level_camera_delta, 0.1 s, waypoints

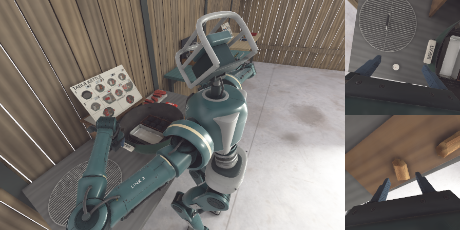R 222 764 1081, -1 100 -1, 74 1 67, 68. L -319 556 459, -26 95 16, 53 0 85, 110. Base. Camera 856, -4 61 79, 100 7 0

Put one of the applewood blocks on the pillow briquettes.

R495525500 L501500500500500500500 B500500500
